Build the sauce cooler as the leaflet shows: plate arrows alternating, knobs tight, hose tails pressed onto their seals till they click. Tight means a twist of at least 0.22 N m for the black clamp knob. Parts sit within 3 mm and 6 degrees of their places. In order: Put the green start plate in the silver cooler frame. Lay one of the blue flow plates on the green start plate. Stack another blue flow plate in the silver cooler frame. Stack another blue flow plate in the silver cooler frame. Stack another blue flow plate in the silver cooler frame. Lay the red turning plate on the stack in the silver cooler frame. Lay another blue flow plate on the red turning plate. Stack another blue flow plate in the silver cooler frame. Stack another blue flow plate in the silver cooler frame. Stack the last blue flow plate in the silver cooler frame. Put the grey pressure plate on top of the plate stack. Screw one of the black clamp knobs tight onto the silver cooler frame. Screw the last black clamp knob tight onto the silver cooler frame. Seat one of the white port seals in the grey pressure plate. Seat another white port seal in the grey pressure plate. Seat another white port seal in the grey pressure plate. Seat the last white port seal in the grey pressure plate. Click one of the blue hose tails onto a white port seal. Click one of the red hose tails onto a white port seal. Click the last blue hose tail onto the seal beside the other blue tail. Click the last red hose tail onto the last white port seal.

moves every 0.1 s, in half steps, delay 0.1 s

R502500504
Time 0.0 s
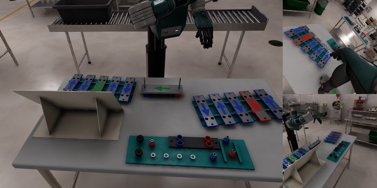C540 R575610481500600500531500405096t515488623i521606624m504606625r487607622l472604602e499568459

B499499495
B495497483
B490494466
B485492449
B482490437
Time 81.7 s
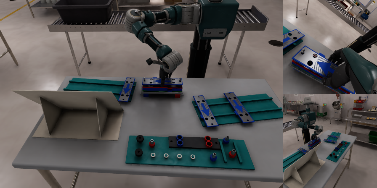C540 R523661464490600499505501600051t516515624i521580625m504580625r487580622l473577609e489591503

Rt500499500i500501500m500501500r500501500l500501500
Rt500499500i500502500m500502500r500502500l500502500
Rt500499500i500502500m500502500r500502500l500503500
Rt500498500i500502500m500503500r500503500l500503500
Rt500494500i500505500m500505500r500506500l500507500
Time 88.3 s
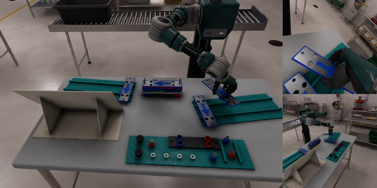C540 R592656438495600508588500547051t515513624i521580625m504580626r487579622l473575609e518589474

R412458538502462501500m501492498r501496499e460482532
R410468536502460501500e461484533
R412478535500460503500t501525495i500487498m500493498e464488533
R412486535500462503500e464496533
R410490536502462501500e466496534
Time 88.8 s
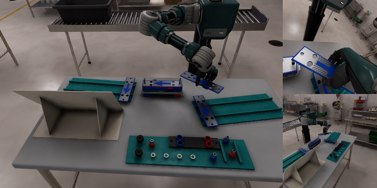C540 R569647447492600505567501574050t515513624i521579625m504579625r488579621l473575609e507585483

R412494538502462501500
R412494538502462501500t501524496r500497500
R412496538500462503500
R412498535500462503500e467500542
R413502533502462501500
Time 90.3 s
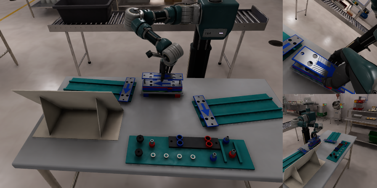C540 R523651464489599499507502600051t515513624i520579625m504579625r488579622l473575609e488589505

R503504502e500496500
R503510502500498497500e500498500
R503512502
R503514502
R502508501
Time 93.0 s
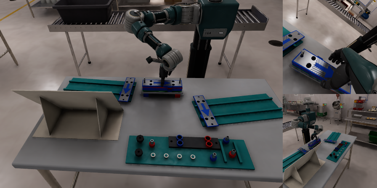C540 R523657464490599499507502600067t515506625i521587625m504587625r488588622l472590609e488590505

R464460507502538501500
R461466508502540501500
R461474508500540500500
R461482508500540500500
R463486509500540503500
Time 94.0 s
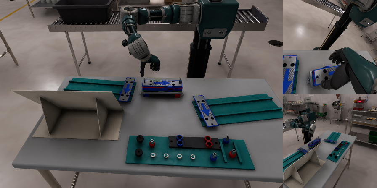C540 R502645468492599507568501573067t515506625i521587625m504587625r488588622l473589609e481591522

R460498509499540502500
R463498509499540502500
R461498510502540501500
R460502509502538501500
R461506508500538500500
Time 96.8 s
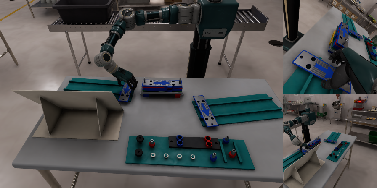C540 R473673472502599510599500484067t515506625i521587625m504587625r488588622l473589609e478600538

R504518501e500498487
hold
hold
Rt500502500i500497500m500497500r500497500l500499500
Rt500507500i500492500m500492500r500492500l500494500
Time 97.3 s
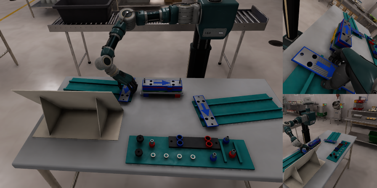C540 R473677472502599510599500484067t515506625i521587625m504587625r488588622l473589609e478599536

Rt500511500i500489500m500489500r500489500l500491500
Rt500504500i500498500m500499500r500494500l499495499
Rt501517498i500492499m500497499r500496500l499497499
Rt502533493i500485498m500493498r500496499
Rt503541488i500479496m500489497r500494499
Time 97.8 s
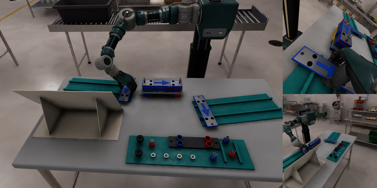C540 R473677472502599510599500484052t515513625i521580625m504580625r487579622l472579609e478599536

Rt502538489
Ri500476496m501487498l500496500
Rt501534491i500478496m501488498
R502494501t500529493i500482497m501490498r501495499
R502482501t500524495i499486498m500492499r501496499
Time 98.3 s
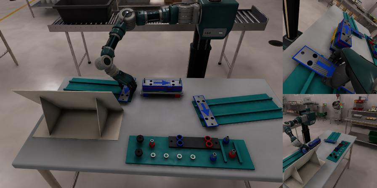C540 R473677472502599510599500484050t516515625i521580625m504579625r487579622l472575609e478599536

R504464501500502500500t499518497i500488499m500494499r500497500
R514442501499510502500t499515498i500490499r500498500
R524424499499518502500t499513498i500491499m500495499
R535410497500528500500
R545404495502536501500t500519497i500489498m500494499
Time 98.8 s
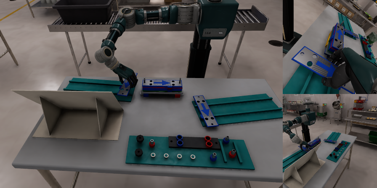C540 R476664471502600509597500475051t515513624i521579626m504579625r488579622l472575609e477599542

R551412494502540501500t500525496i500486498m500493499r500497499
R551430494500540500500t501527495i500485498m500492499r500496499
R549452495501540498500
R551470494500540500500i499486498
R551482494500540500500t501525495m501493498e507518533
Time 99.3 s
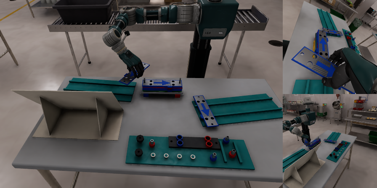C540 R488646470506599509582501443050t515513624i521579625m504579626r487579621l472575609e478601555

R552488495498540499500
R552492495498542499500t501524496i500487498r501497500
R551496497500542500500
R549496495500540500500
R551498494500540500500r500497500
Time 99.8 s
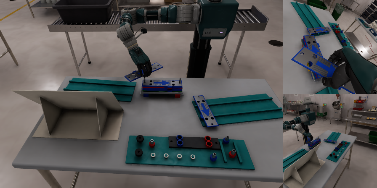C540 R501644468509599507557501418051t515513624i521579625m504579625r488579622l472575609e479605563

R549498495500540500500t501523496
R549496495498540499500
R551498497498540499500
R552498495500542500500
R551498494500542500500
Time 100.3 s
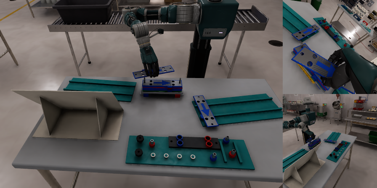C540 R513644466511599503525500403051t515513624i521579625m504579625r488579622l472575609e480605566

R549500493498538499500e498500483
R542502495498534499500
R535508497500528500500
R523518500500518500500
R512526501
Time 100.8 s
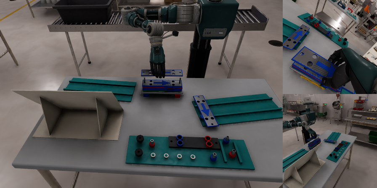C540 R524646464512599500495500400051t515513624i521579625m504579625r488579622l472575609e479603562

R503518502
hold
hold
hold
R501506498
R501514496499498502500
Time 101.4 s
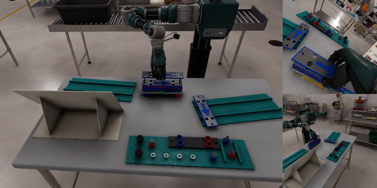C540 R524649464512599499493500400051t515513624i521579625m504579625r488579622l472575609e479603562

R502514497
R503510500
R503510502
R503510502
R502506501t502523496
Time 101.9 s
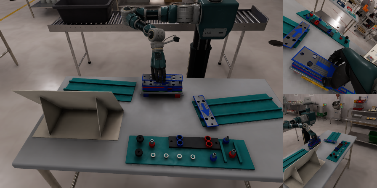C540 R524653464512599499494500400051t515513624i521579625m504579625r488579622l472575609e479603561

hold
hold
hold
R503522502498500499500
R503542502497498498500
R503540502
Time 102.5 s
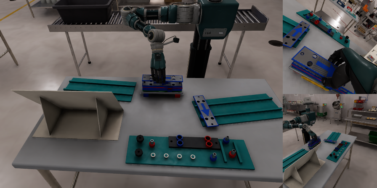C540 R524655464512599499494499400051t515513624i521579625m504579625r488579622l472575609e479603561

R505522504t501518498i500490499m500495500
R504508501t500506500i500497500m500498500r500499500
Rt500499500i500501500m500501500r500501500l500501500
Rt500499500i500501500m500501500r500502500l500502500
Rt500499500i500502500m500502500r500502500l500503500
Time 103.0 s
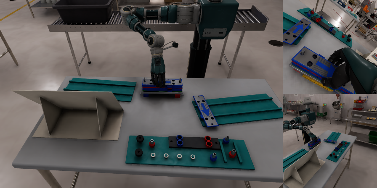C540 R524661464513599498495499400053t515512625i521580626m504580626r488579622l473575609e479602561

Rt500498500i500502500m500503500r500503500l500503500
Rt500495500i500505500m500506500r500506500l500507500
Rt500494500i500506500m500506500r500507500l500512500
Rt500496500
hold
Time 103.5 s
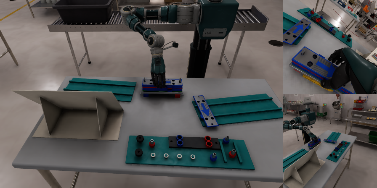C540 R524661464513599498495499400065t515506625i521586626m504587626r488587622l472588609e479602561

R503490500l500501500
R504470498500502500500
R512458484499508502500t500501500
R527464463499520502500
R539480444500530500500
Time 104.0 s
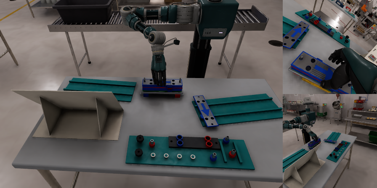C540 R525655461513599497491498400067t515505625i521587626m504587626r488588622l473590609e479602560

R546490435500538500500
R549496434500540500500
R551498438499540502500e521466366
R552500444499540502500e531466369
R552498447499540502500
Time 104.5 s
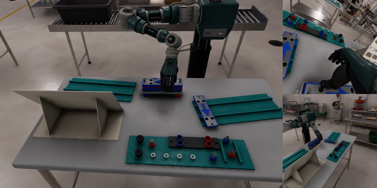C540 R537654445511599494459499409067t515506625i521587626m504587626r488588622l473590609e479595529

R553502452500540500500
R553506455500540500500
R552510460500540500500
R552514462500538500500
R554516466500538500500
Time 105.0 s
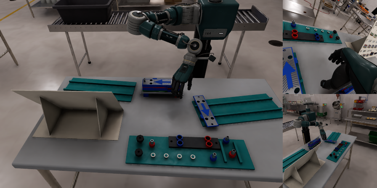C540 R550655432508599491429500429067t515506625i521587626m504587626r488588622l473590609e492591499

R555518472500540500500
R555518475500540500500e572512427
R554518479498540499500e573514436
R555518482500538500500e573514443
R555520488500538500500
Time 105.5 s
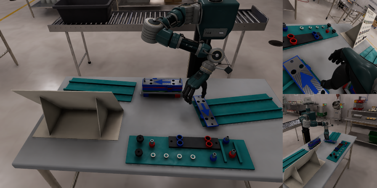C540 R563660425506599489409500458067t515506625i521587626m504587626r488588622l473590609e510593479

R553518491499538502500
R549520495499534502500
R540522498500526500500
R526526500498518499500
R514524501498510499500
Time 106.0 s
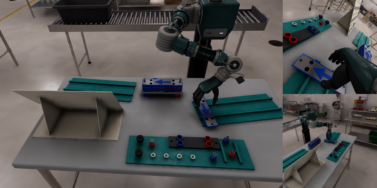C540 R575666423502599488401500486067t515506625i521587626m504587626r488588622l473590609e527599468

R506514502
hold
hold
hold
hold
R502520504503500500500
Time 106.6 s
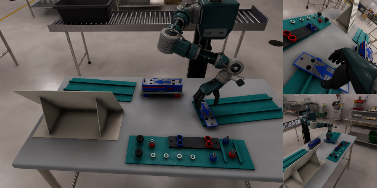C540 R576668423502599487401501489067t515506625i521587626m504587626r488588622l473590609e529602467

R501540506e503516500
R501546506
R502534501
R502518501
R502506501
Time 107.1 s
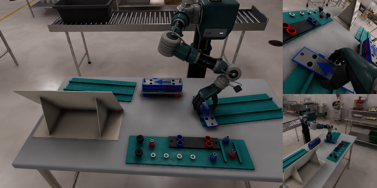C540 R576677423502599489401501489067t515506625i521587626m504587626r488588622l473590609e530606467

hold
Rt500504500i500495500m500494500r500495500l500496500
Rt500510500i500490500m500489500r500489500l500490500
Rt500511500i500490500m500495500l500491500
Rt500503500i500495500m500498500r500495500
Rt500506499m500497499r500499500
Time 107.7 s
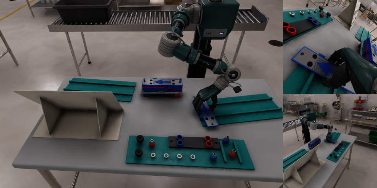C540 R576677423502599489401501489053t515512625i521580626m504580626r488579622l473579610e530606467

Rt501522496i500489498m500493498r500497499l500498500
Rt503537490i500481496m500489497r500495499
Rt503540489i499479496m500489498r500494499
Ri499478495m500487497l500498500
Rt501535491i500479496m500487498r500495499l499497500
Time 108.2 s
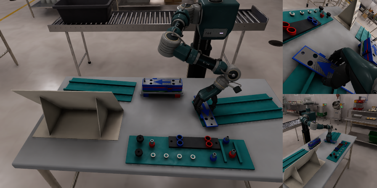C540 R576677423502599489401501489050t516514624i521579625m504579625r487579622l473577610e530606467

Rt500530493i500482497m501489498
Rt499525495i500485498m501491498r500497500
R500490500501498498500t499519497i500488499m501493499r501498500
R496476499501496498500t498515498i500491499m500494499
R487466494500490500500t498513498i500492499m500495499r500498500
R473464486499482502500t499513498i500493499r500499500
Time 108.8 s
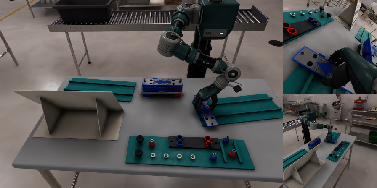C540 R575675423503599489401502488051t515513625i521579626m504579626r488579622l472574610e529605467

R458466482499472502500t500517498i500491499m500494499r500498500
R447464484500464500500t501522497i500489499m500493499
R445462490500460500500t501525496i500487498m500492498r500497499e434464539
R445460495500460500500e430462547
R446460504500460500500t501524496e430466554
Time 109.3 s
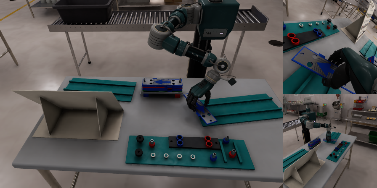C540 R564667419506599490407501463051t515513624i521579626m504579626r488579622l472574610e516597474

R446462511500460500500t501523496i499488498
R447464519499460502500
R448468528499460502500
R449470539500460500500
R450474547500462500500
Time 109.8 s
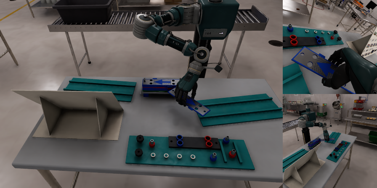C540 R550658422508599492427501432050t515513624i521578625m504578626r487578621l472574610e498591490

R452476554500460500500
R452480561500460500500
R453480570500460500500
R454480578500460500500
R456480585500460500500
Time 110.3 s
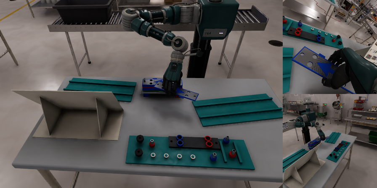C540 R537652436511599495455500411050t515513624i521578625m504578626r487578621l472574610e482593518

R457482593500460500500
R463486593501464498500
R470492583501470498500
R480500561502478501500
R489512537502486501500
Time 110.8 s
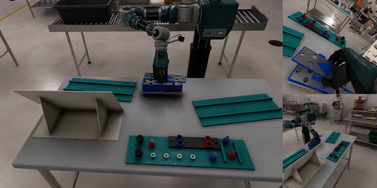C540 R526648459512599498486499401050t515513624i521578625m504578626r487578621l472574610e478601554

R496514518
R499510507
hold
R502500501500498500500
Rt502522496r500498500
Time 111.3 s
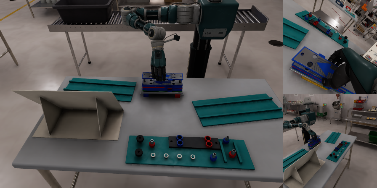C540 R524651464512599499492500400050t515513624i521578625m504578626r487578621l472574610e479603561

R502498501500500500500
R503500500500500500500
R502502497498498499500
R501506498498496499500
R502506501
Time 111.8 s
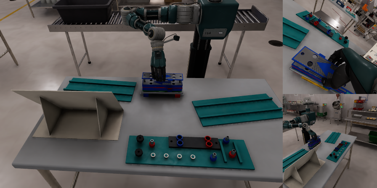C540 R524651463513599499494500400050t516513624i521578625m504578625r487578621l472574610e479603561

R503508502
R504510501e502510504
R503510502e502510504
Rt500522496e502504504
hold
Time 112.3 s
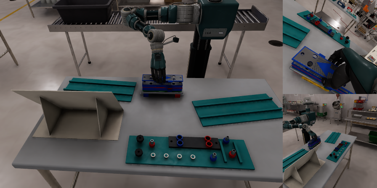C540 R524653463513599499495499400051t516513624i521578625m504578625r487578621l472574610e479604561

hold
R504520501
R503540502498498499500t500516498i500491499m500495499
R503534502t500506500i500497500m500498500r500499500
R502514501t500499500i500501500m500501500r500501500l500501500
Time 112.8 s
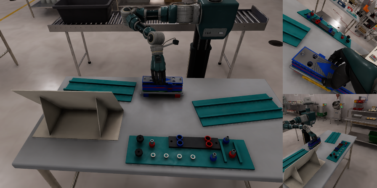C540 R524658463513599498495499400051t515513624i521578625m504578626r487578621l472574610e479603561

Rt500499500i500501500m500501500r500502500l500502500
Rt500499500i500502500m500502500r500503500l500503500
Rt500498500i500502500m500503500r500503500l500503500
Rt500495500i500505500m500506500r500506500l500507500
Rt500494500i500507500m500507500r500507500l500512500
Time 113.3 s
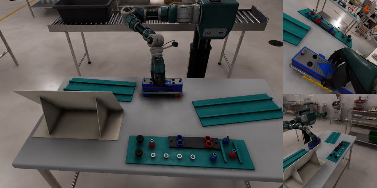C540 R524660463514599498496499400056t515510624i521581626m504581626r487581621l472577610e479603561

Rt500497500
hold
R503494502l500502500
R503484502
R502472501
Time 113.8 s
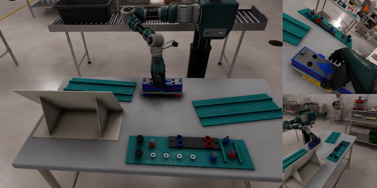C540 R524659463514599498496499400067t515505624i521588626m504587626r487588621l472590609e479603561

R503466500l500501500
R504470501
hold
R502494501
hold
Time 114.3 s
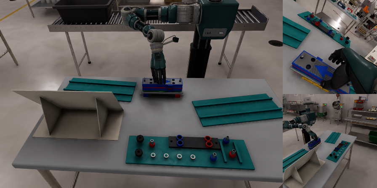C540 R524653463514599498496499400067t515505624i521588626m504588626r487588621l472590609e479603562

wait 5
R502500501i500501500
Rt500497501i501505501m501503500r500495499l500499500
Rt500491500i502509500m501509500r501473491l502484502
Rt500486499i503514499m502514500r502455468l506460492
R504500501t500486498i502510499m502515500r502461452l507450466
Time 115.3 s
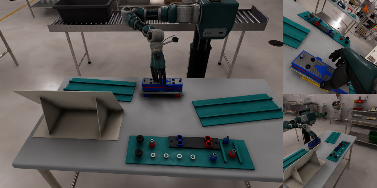C540 R524653463514599498496499400080t515499625i522595626m505594626r488569616l474579611e479603562

Ri501508498r502481461l504469452
Ri500503499m501505499l501491465
hold
Rr500500498l501501497
R504496495t500505501i500491501m500495500r500501496l500501496
